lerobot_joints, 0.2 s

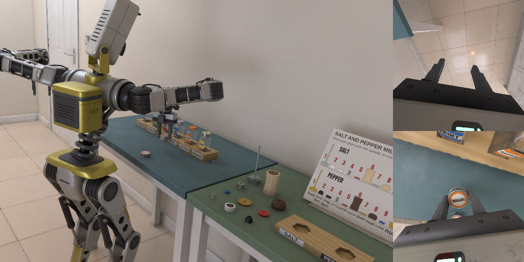R joints 101 40 -110 124 -90 77 74, 344 -136 71, 0 -4 -100, 14 -99 4, 45. L joints 68 117 -68 99 -80 90 -148, 215 594 163, 0 0 -100, -74 67 0, 63. Torso joints 423. Base. Camera -984 -1035 644, 83 45 -32, 50 -86 10
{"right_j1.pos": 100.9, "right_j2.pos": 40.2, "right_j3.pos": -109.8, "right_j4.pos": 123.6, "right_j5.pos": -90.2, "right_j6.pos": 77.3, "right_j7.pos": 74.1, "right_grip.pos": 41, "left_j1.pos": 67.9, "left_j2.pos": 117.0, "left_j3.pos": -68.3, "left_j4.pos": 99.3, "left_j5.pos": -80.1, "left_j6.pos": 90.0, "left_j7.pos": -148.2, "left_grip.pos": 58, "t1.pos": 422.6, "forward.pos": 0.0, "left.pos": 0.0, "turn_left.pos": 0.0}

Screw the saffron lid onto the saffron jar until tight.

{"right_j1.pos": 105.7, "right_j2.pos": 41.7, "right_j3.pos": -106.9, "right_j4.pos": 118.8, "right_j5.pos": -84.2, "right_j6.pos": 85.0, "right_j7.pos": 44.4, "right_grip.pos": 32, "left_j1.pos": 67.9, "left_j2.pos": 117.0, "left_j3.pos": -68.4, "left_j4.pos": 99.3, "left_j5.pos": -80.1, "left_j6.pos": 89.9, "left_j7.pos": -148.2, "left_grip.pos": 58, "t1.pos": 422.8, "forward.pos": 0.0, "left.pos": 0.0, "turn_left.pos": 0.0}
